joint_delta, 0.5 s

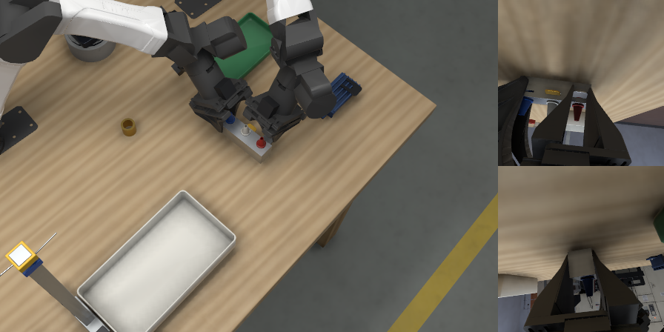R joints 61 31 94 30 121 48, 334 78 863, 63 7 -78, -11 99 -1, 32. L joints 19 23 99 45 63 -65, 423 127 880, 4 -50 -87, 100 4 2, 21. Camera 775 -315 1956, -28 30 -91, 68 74 4

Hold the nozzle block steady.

R500500500500500499490 L512505492497507516490
